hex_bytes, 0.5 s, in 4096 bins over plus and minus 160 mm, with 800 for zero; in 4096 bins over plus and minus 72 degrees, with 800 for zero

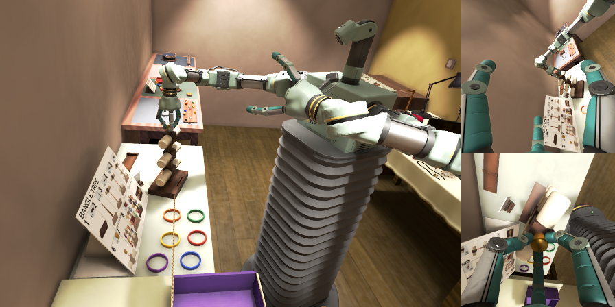R -206 577 1195, 0 100 0, 98 0 -20, 22, tips 0 -17 146, 18 10 146, -17 10 146. L 139 221 742, -47 7 88, 82 40 41, 142, tips 0 82 147, 71 -41 147, -71 -41 147. Base. Camera 890, 6 49 87, 99 -11 0

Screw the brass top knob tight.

81E80F8017FB7FEE40DE8800800800800800800800800800800800800800800800000800800800800800800800800800800800800
